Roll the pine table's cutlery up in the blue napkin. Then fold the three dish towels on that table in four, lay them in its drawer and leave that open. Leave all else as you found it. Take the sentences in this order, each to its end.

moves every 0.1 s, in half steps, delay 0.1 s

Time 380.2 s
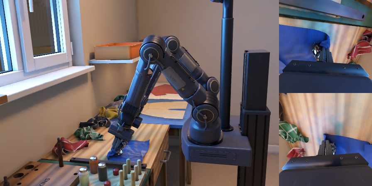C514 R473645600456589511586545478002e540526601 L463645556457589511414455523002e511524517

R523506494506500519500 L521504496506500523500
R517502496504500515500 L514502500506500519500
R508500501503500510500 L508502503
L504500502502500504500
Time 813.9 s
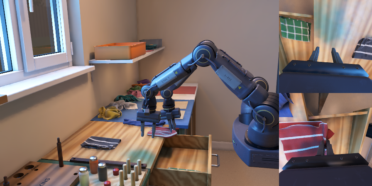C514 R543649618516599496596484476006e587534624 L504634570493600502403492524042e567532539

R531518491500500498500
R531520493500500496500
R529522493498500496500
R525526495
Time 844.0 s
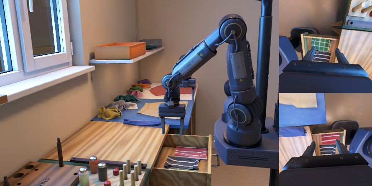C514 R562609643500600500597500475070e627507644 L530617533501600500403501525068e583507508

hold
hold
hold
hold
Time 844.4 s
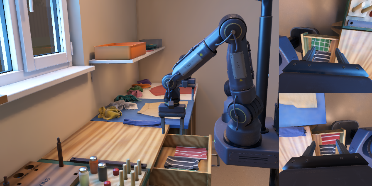C514 R562609643500600500597500475070e627507644 L530617533501600500403501525068e583507508

hold
hold
hold
hold
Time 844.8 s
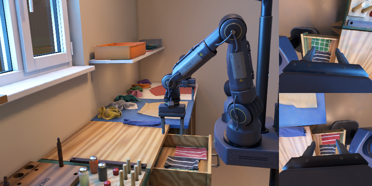C514 R562609643500600500597500475070e627507644 L530617533501600500403501525068e583507508

done
